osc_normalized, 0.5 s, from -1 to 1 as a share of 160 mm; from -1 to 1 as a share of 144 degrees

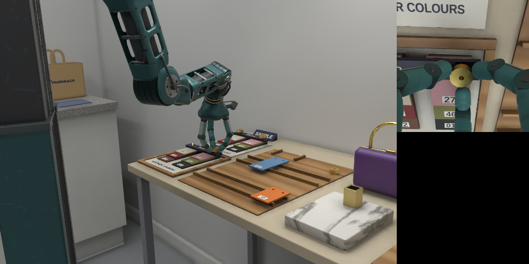R 374 303 844, 0 -1 -100, -10 -99 1, 26, tips 0 -23 152, 18 10 152, -18 11 152. Base. Camera 4 -830 1193, 26 93 -24, 96 -28 -4

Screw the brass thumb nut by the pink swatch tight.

[0.005, 0.004, -0.006, 0.000, 0.001, 0.424, 0.70, 0.000, 0.017, 0.007, -0.009, -0.004, 0.007, 0.016, -0.012, 0.007, 0.000, 0.000, 0.000]
